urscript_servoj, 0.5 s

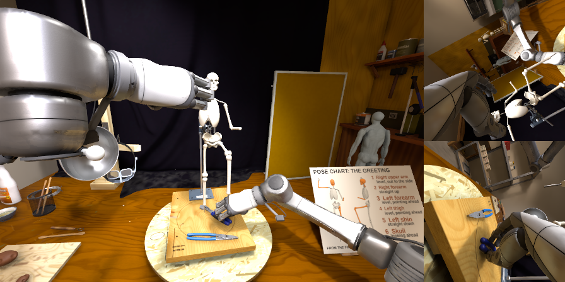R joints 60 45 -52 74 -58 53 75, 707 -51 93, 49 41 -77, -41 89 21, 19, tips 16 33 134, 25 69 136, 7 68 135, -11 64 131. L joints 103 74 -56 138 53 -54 -5, 543 65 524, 98 -3 -18, 3 100 -1, 74, tips 11 -6 134, 25 -95 136, 7 -97 136, -12 -96 132. Torso joints 555. Base. Head 0 15. Camera 148 0 542, 96 0 -26, 0 -100 0
servoj([1.0441, 0.7768, -0.9105, 1.2950, -1.0197, 0.9237, 1.3037]) # right
rq_move(209) # right
set_thumb([0.016, 0.033, 0.134]) # right
set_index([0.025, 0.069, 0.136]) # right
set_middle([0.007, 0.068, 0.135]) # right
set_ring([-0.011, 0.064, 0.131]) # right
servoj([1.8016, 1.2860, -0.9816, 2.4056, 0.9330, -0.9459, -0.0921]) # left
rq_move(72) # left
set_thumb([0.011, -0.006, 0.134]) # left
set_index([0.025, -0.095, 0.136]) # left
set_middle([0.007, -0.097, 0.136]) # left
set_ring([-0.012, -0.096, 0.132]) # left
set_torso([0.555])
set_base([0.000, 0.000, 0.0000])
set_head([-0.0012, 0.2625])

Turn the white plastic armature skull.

servoj([1.0628, 0.8012, -0.9606, 1.3587, -1.1243, 0.7488, 1.5048]) # right
rq_move(247) # right
set_thumb([0.016, 0.038, 0.133]) # right
set_index([0.024, 0.065, 0.135]) # right
servoj([1.8018, 1.2856, -0.9819, 2.4047, 0.9333, -0.9459, -0.0926]) # left
rq_move(71) # left
set_index([0.025, -0.096, 0.136]) # left
set_base([0.000, 0.000, 0.0001])
